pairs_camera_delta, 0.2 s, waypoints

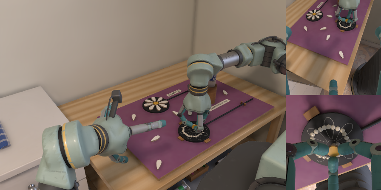R 189 117 939, 4 85 52, 91 19 -37, 17, tips 0 -17 133, 15 8 133, -14 8 133. L -27 88 655, 43 0 90, 88 -23 -42, 142, tips 0 82 147, 71 -41 147, -71 -41 147. Base. Camera 1430, -3 -85 -52

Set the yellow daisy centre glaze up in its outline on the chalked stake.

R: position x=-2 y=+5 z=+5 grip=-15 thumb thumb_x=+0 thumb_y=+5 thumb_z=-3 index index_x=-8 index_y=-4 index_z=-5 middle middle_x=+8 middle_y=-4 middle_z=-5 | L: position x=+0 y=+0 z=+0 rotation rx=-0.1 ry=+0.0 rz=+0.0 | base forward=+0 left=+0 turn_left=+0.0
